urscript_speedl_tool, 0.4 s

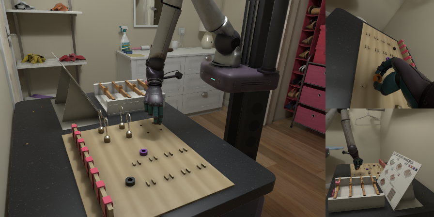R -9 414 899, -1 100 0, 3 0 -100, 21, tips 16 28 124, 24 64 125, 6 64 125, -10 42 56, -22 42 51. Base. Camera 1223, 1 37 93, 100 -3 0

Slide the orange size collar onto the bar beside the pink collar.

speedl(in_tool([-0.096, -0.260, -0.077, -0.01, 0.01, 0.69]), a=5)
rq_move(238)
set_thumb([0.000, 0.000, 0.000])
set_index([0.000, 0.000, 0.000])
set_middle([0.000, 0.000, 0.000])
set_ring([0.000, 0.000, 0.000])
set_little([0.000, 0.000, 0.000])
set_base([0.000, 0.000, 0.000])
